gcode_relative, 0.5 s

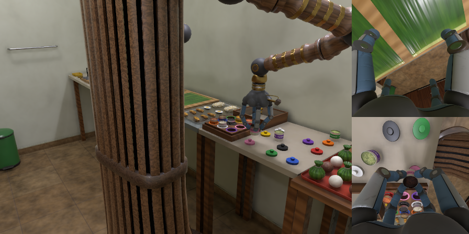R 470 -149 91, 0 0 -100, -57 82 0, 36, tips 0 -28 179, 28 0 179, 0 29 179, -28 0 178. L 617 736 164, 0 0 -100, 0 -100 0, 195, tips 0 110 179, 110 0 179, 0 -110 179, -110 0 179. Base. Camera -667 -751 581, 67 67 -34, 70 -71 -2

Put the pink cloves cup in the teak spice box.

T1 G91 G1 X43.7 Y92.7 Z22.7 A0.0 B0.0 C0.0 S21.8
T1 M100 (index) -1.0 0.0 -1.0
T1 M100 (ring) 0.0 0.1 -1.0
T2 G91 G1 X0.2 Y0.6 Z-0.6
